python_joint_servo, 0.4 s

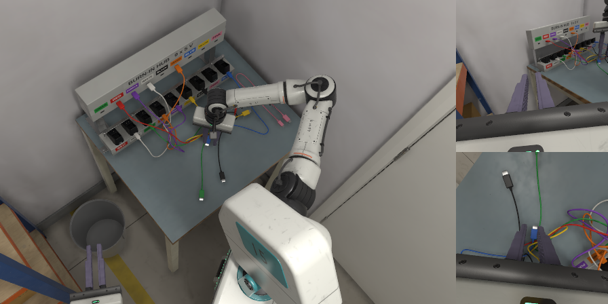R joints 37 92 -57 112 -94 70 -78, 333 -457 844, 0 4 -100, 99 14 0, 24. L joints 43 57 -71 113 151 -4 85, 496 43 966, 51 -84 -17, -86 -51 -3, 16. Torso joints 377. Base. Camera 185 185 2254, 5 -40 -91, -93 -35 10
right.servo_j([0.638, 1.605, -0.987, 1.946, -1.633, 1.224, -1.353])
right.gripper.move(0.024)
left.servo_j([0.754, 0.995, -1.243, 1.981, 2.644, -0.064, 1.483])
left.gripper.move(0.016)
torso.move(0.377)
base.move(0.000, 0.000, 0.000)

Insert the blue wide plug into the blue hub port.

right.servo_j([0.634, 1.597, -0.990, 1.937, -1.635, 1.221, -1.357])
